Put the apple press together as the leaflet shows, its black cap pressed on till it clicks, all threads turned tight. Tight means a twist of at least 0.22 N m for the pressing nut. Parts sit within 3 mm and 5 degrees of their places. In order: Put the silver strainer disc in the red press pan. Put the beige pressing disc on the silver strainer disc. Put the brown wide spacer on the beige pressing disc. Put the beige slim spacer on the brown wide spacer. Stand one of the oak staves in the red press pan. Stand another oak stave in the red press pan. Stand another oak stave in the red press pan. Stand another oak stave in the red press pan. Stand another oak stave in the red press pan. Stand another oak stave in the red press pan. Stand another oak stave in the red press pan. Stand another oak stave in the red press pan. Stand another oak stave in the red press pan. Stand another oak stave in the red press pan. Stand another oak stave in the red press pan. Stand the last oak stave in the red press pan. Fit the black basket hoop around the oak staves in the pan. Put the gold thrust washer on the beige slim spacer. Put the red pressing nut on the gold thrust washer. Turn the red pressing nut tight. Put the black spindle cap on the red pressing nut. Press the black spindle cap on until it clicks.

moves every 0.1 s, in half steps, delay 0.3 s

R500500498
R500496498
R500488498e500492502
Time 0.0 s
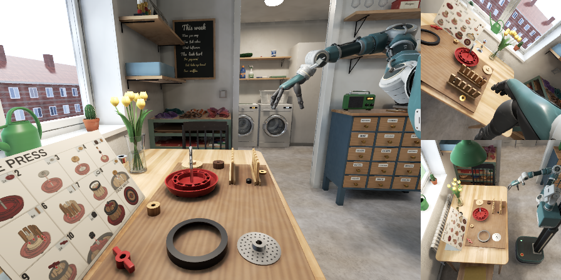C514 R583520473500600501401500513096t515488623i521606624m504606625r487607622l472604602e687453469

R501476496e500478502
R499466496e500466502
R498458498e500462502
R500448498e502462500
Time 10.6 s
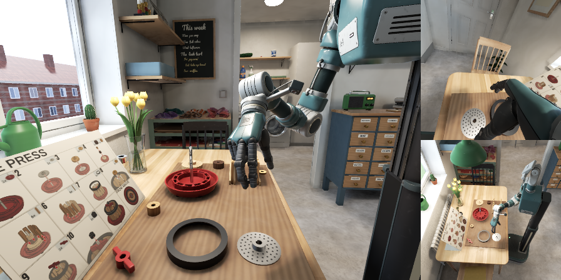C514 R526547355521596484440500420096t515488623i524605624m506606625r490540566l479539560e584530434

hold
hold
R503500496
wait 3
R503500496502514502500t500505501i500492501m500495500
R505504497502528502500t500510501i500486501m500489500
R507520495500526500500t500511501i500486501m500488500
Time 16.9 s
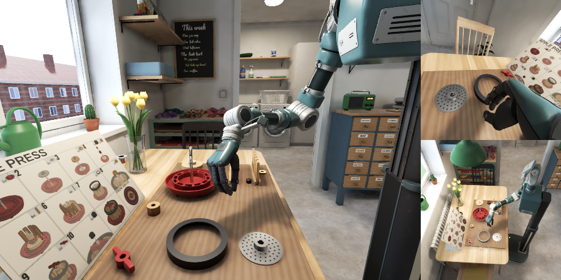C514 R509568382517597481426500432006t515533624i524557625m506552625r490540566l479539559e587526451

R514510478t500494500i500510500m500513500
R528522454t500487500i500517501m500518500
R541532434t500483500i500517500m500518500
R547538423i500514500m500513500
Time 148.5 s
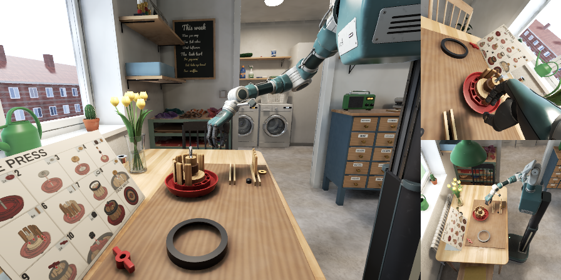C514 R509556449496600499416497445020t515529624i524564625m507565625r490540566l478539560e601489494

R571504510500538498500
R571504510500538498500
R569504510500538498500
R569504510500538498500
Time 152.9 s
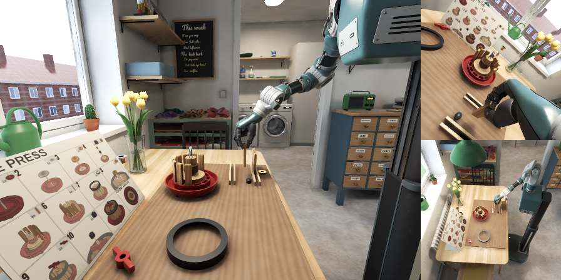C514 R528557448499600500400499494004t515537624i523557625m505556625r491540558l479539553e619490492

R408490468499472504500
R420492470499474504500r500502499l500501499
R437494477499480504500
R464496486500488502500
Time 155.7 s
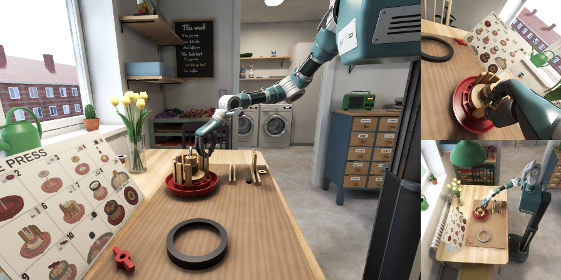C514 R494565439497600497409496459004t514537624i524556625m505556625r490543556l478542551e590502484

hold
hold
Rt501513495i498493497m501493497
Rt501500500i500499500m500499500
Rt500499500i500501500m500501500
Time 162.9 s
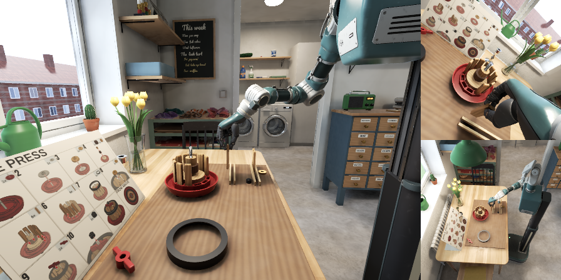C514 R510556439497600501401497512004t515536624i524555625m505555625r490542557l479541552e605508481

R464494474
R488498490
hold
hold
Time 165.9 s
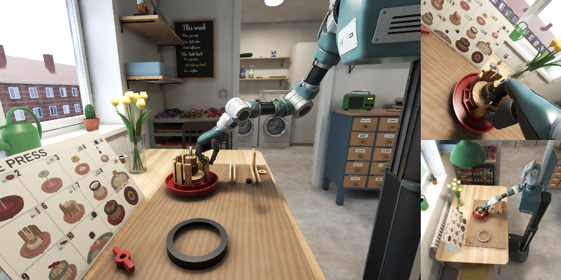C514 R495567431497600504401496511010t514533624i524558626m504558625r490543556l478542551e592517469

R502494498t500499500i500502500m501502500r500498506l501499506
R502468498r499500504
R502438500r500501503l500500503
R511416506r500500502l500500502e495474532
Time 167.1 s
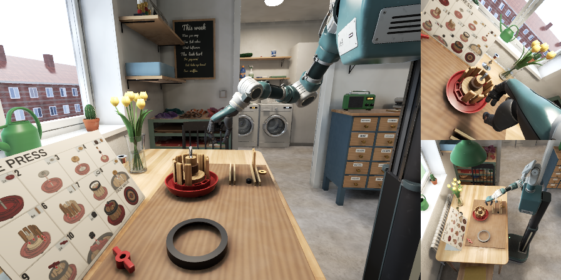C514 R509550442497600503401497511021t515529624i524565626m506564625r490541566l479539559e605505483

R583530562498500498500
R583532562
R579530560498500500500e534398530
R570526554e520410524
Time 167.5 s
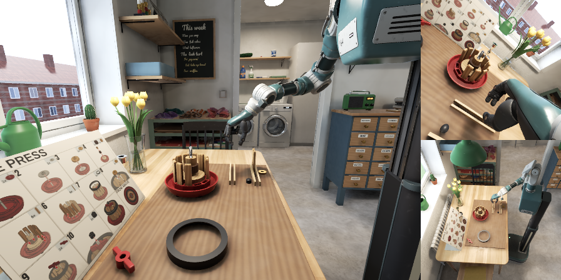C514 R527556456499600502401498511021t515529624i524565626m506564625r490541566l479539559e622489492

R560522544498500498500
R536512524
R513504508
hold
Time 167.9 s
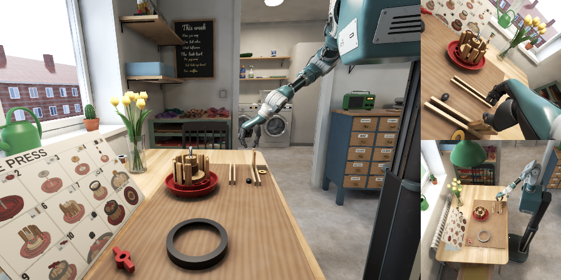C514 R545563470499600500401499510021t515529624i524565626m506564625r490541566l479539559e631467498

R500500498
hold
hold
hold
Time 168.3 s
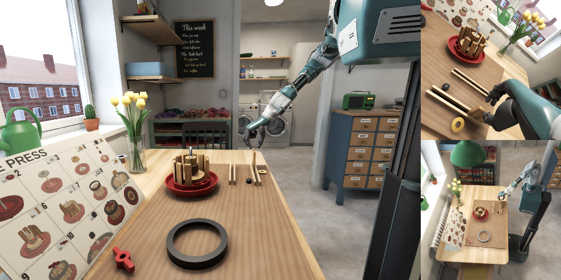C514 R548564473500600500401500510021t515529624i524565626m506564625r490541566l479539559e631465498

R501512492500502500500
R500528486500504500500
R500536488
R501532496
R500520498
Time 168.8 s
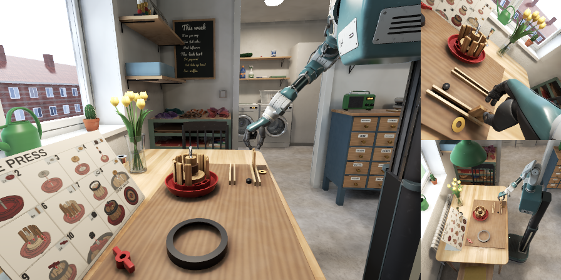C514 R548566472500600500401500511021t515529624i524565626m506564625r490541566l479539559e631466498

hold
R501500496
Rt500502500i500496500m500498500
Rt500505500i500494500m500496500
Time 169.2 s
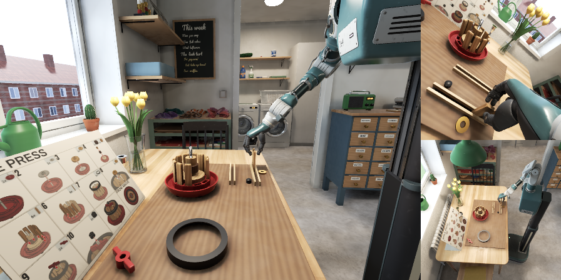C514 R548572471500600500401500512021t515529624i524565626m506564625r490541566l479539559e633474496

Rm500496500
Rt500504500i500494499m500496500
Rt500504500i500494500m500496500
Rt500504500i500495500m500496500
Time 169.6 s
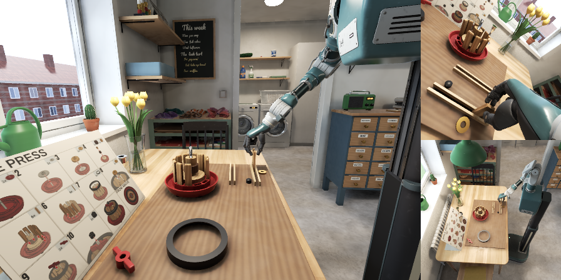C514 R548572471500600500401500512013t515533624i524560626m506561625r490541566l479539559e633474496

Rt500499500i499500500m500495500
Rt500501500i499498499m501500500
Rt501512496i498493498m500496498r500500499l500500499
Rt503524492i498488496m499493496r500500497l500500497
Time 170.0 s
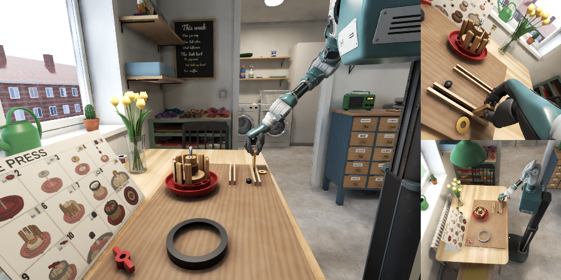C514 R548572471500600500401500512008t515534625i524556626m506557626r490541566l479539559e633474496

R500496498t504529487i497485494m499488493l501500497
R500472498r500500497
R499448496t504528488i497484494m499487494r500500497l501501498
R492438485500502500500i497484493l500501498
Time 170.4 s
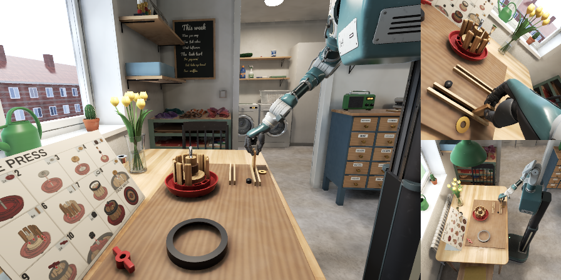C514 R548572471500600500401500512005t515536624i524555626m506557625r490541564l478539557e633474496

R483440471502506500500r500500497l500500498
R463460445502514500500r500500497l500500498
R446482422500518502500
R440492409500520502500r500501498l500501498
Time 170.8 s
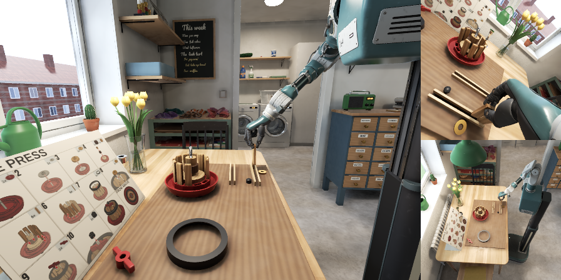C514 R547561469500600500401500513004t514536624i525554626m505556625r490541561l479540555e632466498

R438494409502520500500
R438494409502520500500
R440494409502520502500r499501499l500501499
R440496411502520502500e427602417
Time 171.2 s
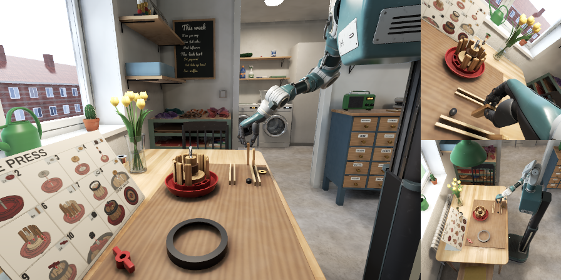C514 R536557453499600500404499527004t514536624i525554626m505556625r490541558l479541552e630486492

R438494413500520502500e417586413
R430494419500522502500r500501499e412572410
R420494430502522502500
R409494450502520502500
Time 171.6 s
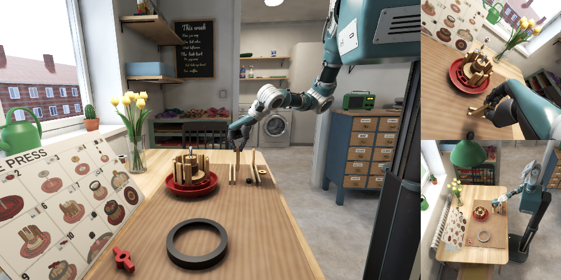C514 R522556434498600502409497541004t514536624i525554626m505556625r490542557l478542551e616513474

R404494470500516502500
R413496488500514502500
R431496499502510500500
R463496502
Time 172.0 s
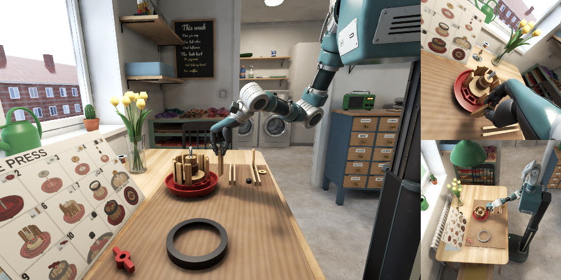C514 R504555422497600502416496555004t514536624i525554626m505556625r490543556l478542551e596526455

R488498500500502502500
hold
hold
hold
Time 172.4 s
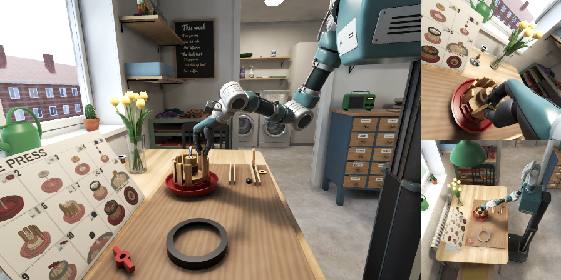C514 R492555421497600503420496559004t514536624i525554626m505556625r490543556l478542551e583526447

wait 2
R502510502500504500500
R503522509500506500500e505498505
R503528509500506500500
R503526507500506502500
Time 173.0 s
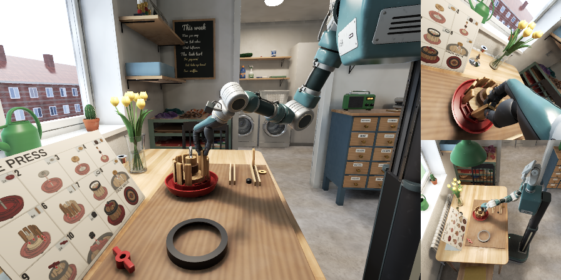C514 R492555421497600503420496560004t514536624i525554626m505556625r490543556l478542551e583526447

R502526500
R500524498500500500500
R501528496
R501528496
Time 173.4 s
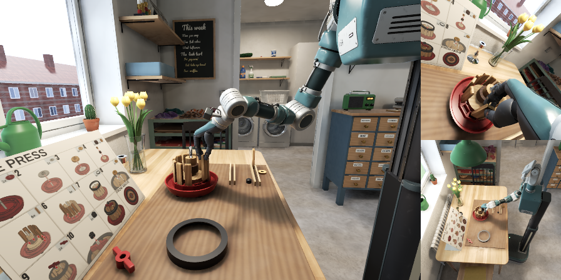C514 R492561424496600502423496564004t514536624i525554626m505556625r490543556l478542551e585527447

R502518498
hold
hold
hold
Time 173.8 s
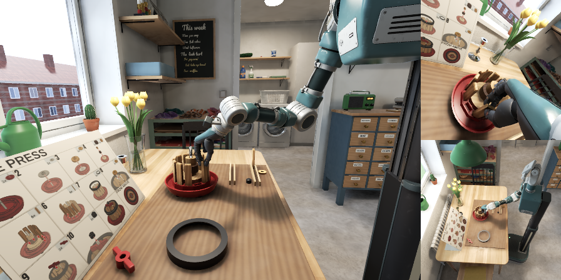C514 R492566423497600502423496563004t514536624i525554626m505556625r490543556l478542551e586527446

Rt502515495i497492497m500493497
Rt500499500i500499500m500499500
Ri500501500m500501500
Rt500499500i501502500m500502500
Rt500499500i500503500m500503500
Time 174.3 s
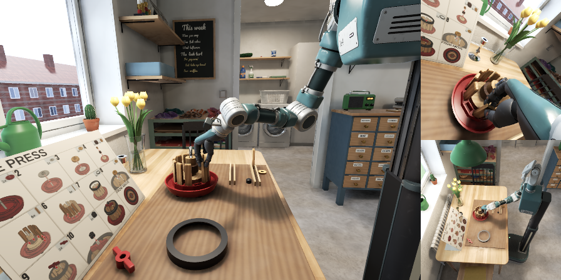C514 R492567424496600502423496563006t514535624i524555626m505557625r490543556l478542551e586527446

Rt500498500i500503500m500503500
Rt501495500i499508500m500506500r500499502l500498502
Rt501497500i499506500m501504500r500498506l501498503
Rl501498506
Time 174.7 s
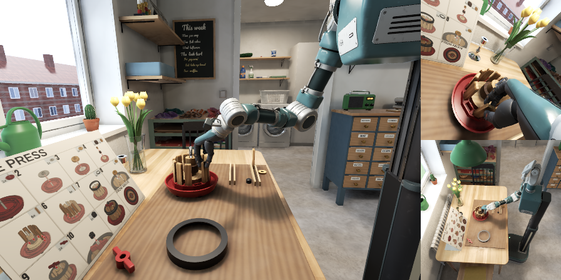C514 R492567424497600502423496563011t514533625i525557626m505559625r490543556l478542551e586527446

Rr500499503
R500482498t500499500i500501500m500501500r500500502l500499503
R500454498m500501500r500500502l500500502
R509430506l500500502e491492519
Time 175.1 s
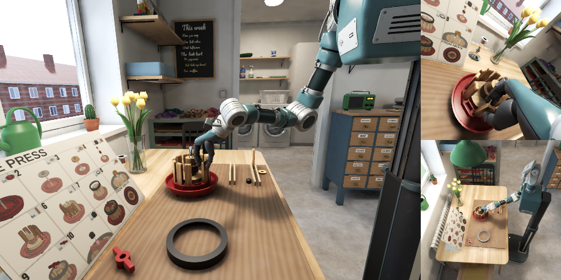C514 R492567424497600502423496563019t515530625i524563626m506563625r490541562l479539556e586527446

R523420518500496500500r500500502
R540436537500488500500r500500502
R560472557500482498500r500500502l500500501
R573504571500478498500
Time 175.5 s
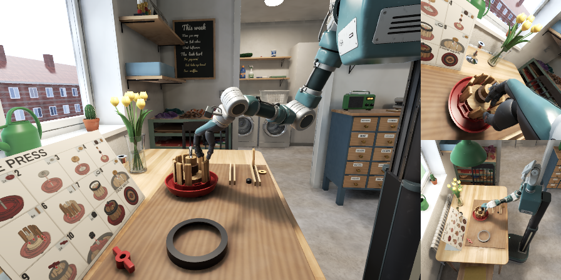C514 R493556425496600502423496563020t515529624i524564626m506564625r490541564l479539558e585527448

R575518573500478498500e599456587
R575520571500478498500e597442585
R573520571500478498500e596430581
R573522571498478498500e595416577
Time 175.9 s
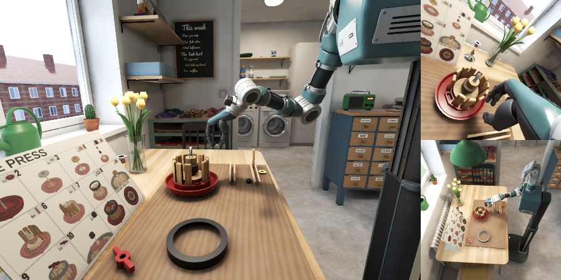C514 R506552438497600502415496552020t515529624i524564626m506564625r490540566l478539560e597522462

R573522571498480498500e587402573
R573520571500480498500
R573520571500480500500
R575520573500480500500
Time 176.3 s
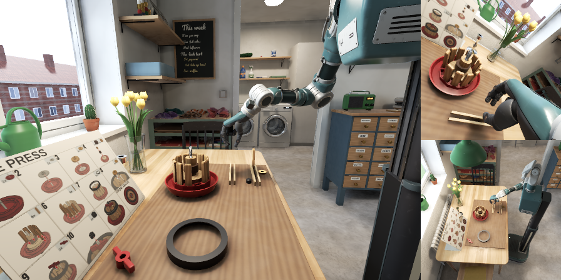C514 R522556454498600501407498537020t515529624i524564626m506564625r490540566l478539560e618508479

R575520573500478498500
R568518566500480498500
R559516559500482498500
R542512539498488500500
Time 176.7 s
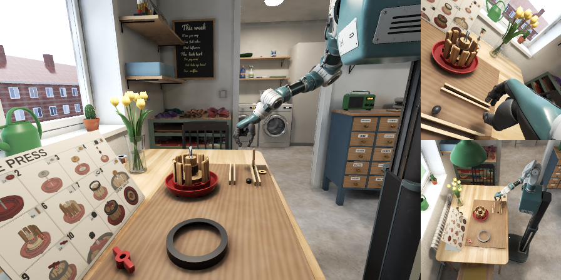C514 R540561472499600501402499520020t515529624i524564626m506564625r490540566l478539560e633477494

R521506518500494500500
hold
hold
hold
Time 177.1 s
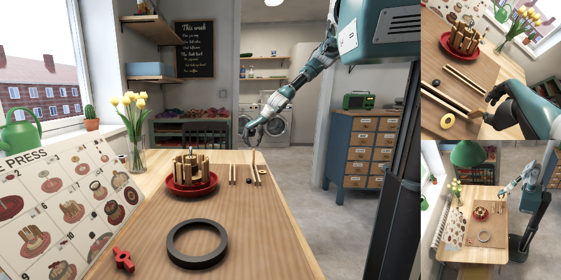C514 R549564481500600500401500511020t515529624i524564626m506564625r490540566l478539560e633462498

R500500498
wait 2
R501512492500502500500
R500528486
R500536488
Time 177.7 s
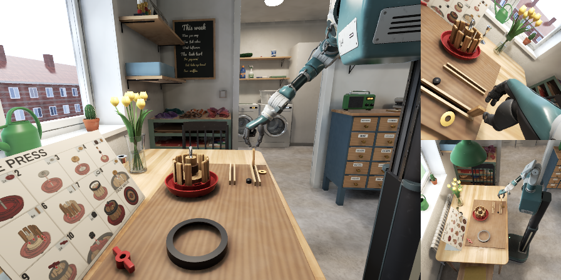C514 R549564481500600500401500511020t515529624i524564626m506564625r490540566l478539560e633462498

R499532494
R500520498
hold
hold
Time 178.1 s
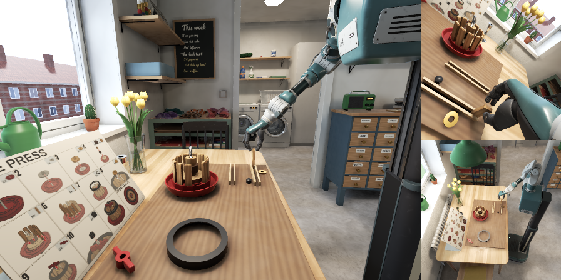C514 R549570480500600500401500512020t515529624i524564626m506564625r490540566l478539560e635469496

Rt500503500i500495500m500497500
Rt500506500i500493500m500495500
Ri500493499m500495500
Rt500505500i500492499m500494500
Rt500505500i500493500m500494500
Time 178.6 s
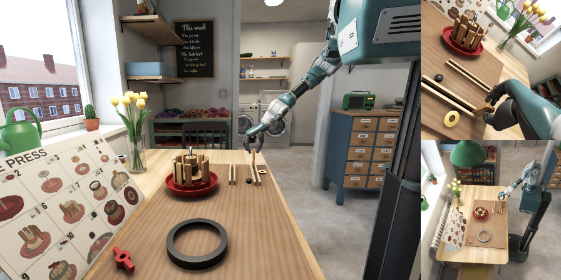C514 R549572480500600500401500512019t515529625i524563626m506564625r490540566l478539560e635472495

Rt501500500i499499500m500494500
R501500496t501506498i499497498m500498498
Rt502518494i498492496m500494496r500500498l501500498
Rt503528488i497487494m499491494r500500497
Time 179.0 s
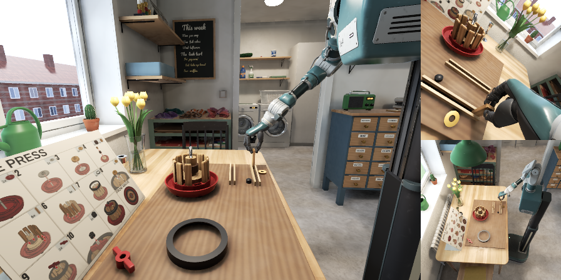C514 R549572480500600500401500512008t515534625i525556626m506557626r490540566l478539560e635472495

Rt503530487i496485494m499488494l501500497
R500494498m499487494r500500497
R500470500t504527488m499487493r500500497l501500497
R500446498500502500500
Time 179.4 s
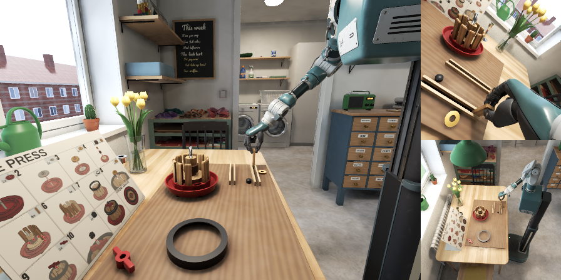C514 R549572480500600500401500512005t515536624i524555625m506556625r490540564l479539558e635472495

R490432486500506500500r500500497l500500498
R475432469500512500500t504527488i498484493m500488494l500500498
R450444449502524500500
R430458432502532500500r500501498l500501498e502628464
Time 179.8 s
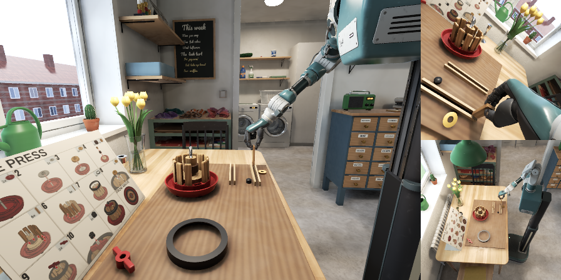C514 R549564479500600500401500513004t514537624i522555626m505556625r490540561l479539555e633463498

R424466420500534500500e478662448
R422468420500536502500e446662434
R422468420502536500500i496486494r499501498l500501499
R422466420502536500500
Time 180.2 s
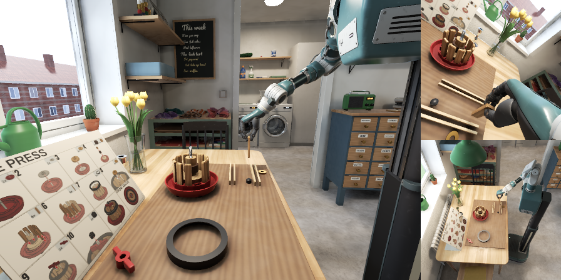C514 R537553468499600501405499531004t514536624i525555626m506556625r490541558l479540553e632485492

R422466422502538500500
R424468422502538500500r500502499l500501499
R426468421502536500500
R426466421502536500500e369538409
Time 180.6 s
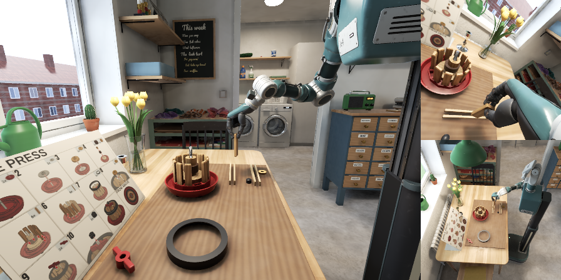C514 R522547454499600501415498553004t514536624i525554626m506556625r490542556l478541552e617509479

R424466422500536502500e371518410
R424466422502536502500e381508397
R427468425502536502500e407512353
R433474428502534502500e433508329
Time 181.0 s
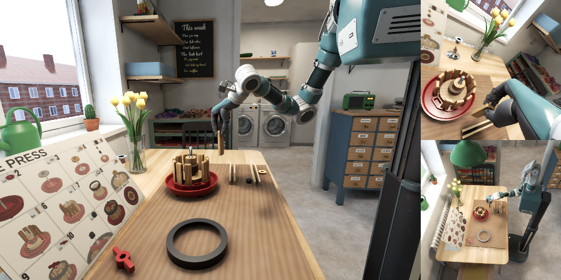C514 R505540437499600503433497574004t514536624i525554626m506556625r490543556l478542551e589523458

R454504446500524500500e462500386
R477532470500512500500i495485493e483496467
R493532493e494496509
R498514500500502502500e495496515
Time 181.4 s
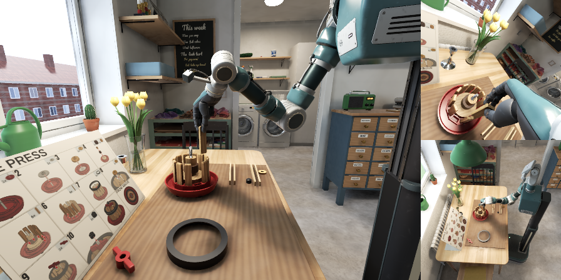C514 R489534422498600504455496589004t514536624i525554626m506556625r490543556l478542551e568525429

Re496496512
hold
R503500496
hold
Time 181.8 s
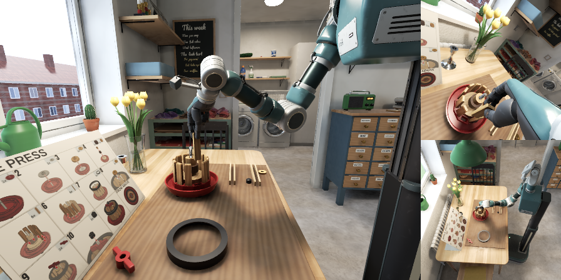C514 R486539418498600504461496592004t514536624i524555625m506556625r490543556l478542551e565524426

hold
hold
R502516500500506500500e499500506
R502536502500510500500e503502509
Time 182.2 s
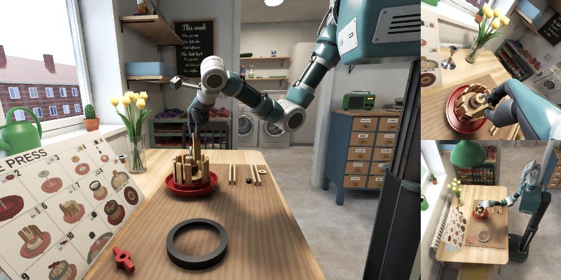C514 R486539418498600504461496592004t514536624i524555625m506556625r490543556l478542551e565524426

R502550502e508502512
R502554498500502500500e513506508
R502554498e514508502
R501546496e512506498
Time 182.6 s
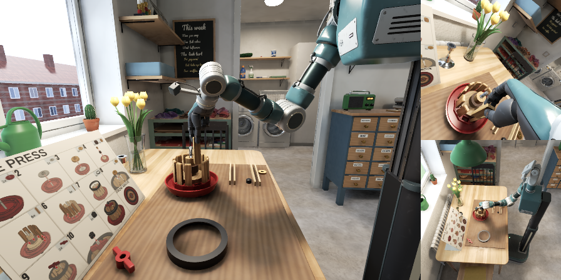C514 R486544418498600504465496593004t514536624i524555625m506556625r490543556l478542551e566524427

R501528496
hold
hold
R500500498
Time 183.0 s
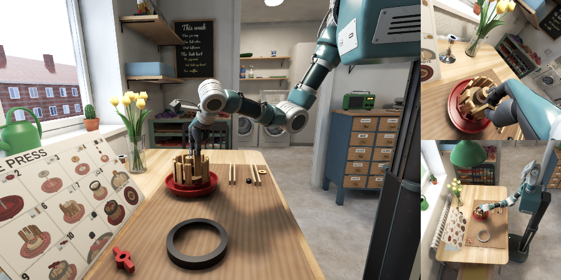C514 R486555418499600504465496594004t514536624i524555625m506556625r490543556l478542551e569526428

hold
hold
R502498498
hold
